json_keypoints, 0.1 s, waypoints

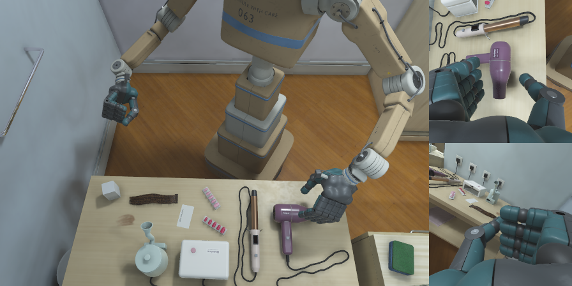R 569 -332 974, 72 70 -7, 66 -63 41, 0, tips 0 0 180, 43 9 145, 14 9 145, -14 9 145, -43 9 145. L 461 452 911, 45 -33 -83, -82 -53 -24, 87, tips 0 58 181, 43 -55 184, 14 -55 184, -14 -55 184, -43 -55 184. Camera 906 357 1949, -40 -29 -87, -54 84 -3
{"right": {"points": [483.4, -415.8, 982.1, 562.7, -326.1, 969.4, 575.8, -338.8, 977.7], "thumb": [0.0, -0.2, 180.4], "index": [42.7, 9.4, 145.0], "middle": [14.2, 9.4, 145.0], "ring": [-14.2, 9.4, 145.0], "little": [-42.7, 9.4, 145.0]}, "left": {"points": [407.2, 491.2, 1010.7, 417.8, 423.6, 898.5, 505.1, 480.0, 923.8], "thumb": [0.0, 58.0, 180.6], "index": [42.7, -54.7, 183.7], "middle": [14.2, -54.7, 183.7], "ring": [-14.2, -54.7, 183.7], "little": [-42.7, -54.7, 183.7]}}

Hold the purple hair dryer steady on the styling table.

{"right": {"points": [483.5, -415.4, 982.4, 562.8, -325.7, 969.8, 575.9, -338.3, 978.1], "thumb": [0.0, 0.4, 180.5], "index": [42.7, 9.3, 144.7], "middle": [14.2, 9.2, 145.2], "ring": [-14.2, 9.2, 145.2], "little": [-42.7, 9.3, 144.7]}, "left": {"points": [409.1, 490.7, 1007.6, 419.3, 422.9, 895.4, 507.3, 479.8, 920.8], "thumb": [0.0, 58.7, 180.6], "index": [42.7, -55.1, 183.7], "middle": [14.2, -55.1, 183.7], "ring": [-14.2, -55.1, 183.7], "little": [-42.7, -55.1, 183.7]}}
